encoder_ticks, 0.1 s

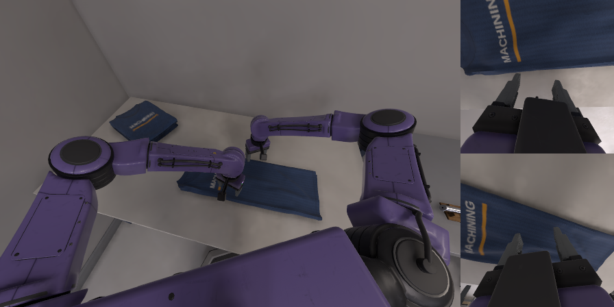R joints 96 47 60 97 -71 -76 68, 516 -245 903, 4 -4 -100, 5 -100 4, 66. L joints 95 0 67 95 -66 -81 73, 380 -82 922, 3 3 -100, -69 -72 -4, 67. Torso joints 832. Base. Head -14 54. Camera 121 -18 1538, 56 -14 -81, -25 -97 0
3145,2587,2727,3153,1244,1183,2826,66,3131,2053,2808,3132,1300,1131,2876,67,832,0,0,2048,1884,2666

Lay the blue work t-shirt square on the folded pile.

3127,2571,2716,3125,1244,1216,2932,66,3094,1975,2800,3046,1298,1150,2935,67,831,0,0,2048,1886,2666
